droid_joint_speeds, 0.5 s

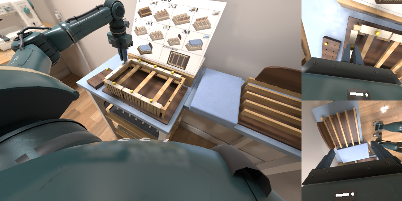R joints 134 25 -131 57 132 -98 -70, 548 -258 350, 0 0 -100, -100 0 0, 110. L joints 73 62 -64 77 80 -99 13, 497 450 112, -1 0 -100, 1 -100 0, 10. Torso joints 360. Base. Head 31 52. Camera 94 39 461, 53 32 -78, 52 -85 0

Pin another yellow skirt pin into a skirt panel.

[0.00, 0.00, 0.00, 0.00, 0.00, 0.00, 0.00, 0.00, -0.05, 0.00, -0.01, 0.00, -0.01, 0.05, 0.00, 1.00, 0.000, 0.000, 0.000, 0.000, 0.00, 0.00]
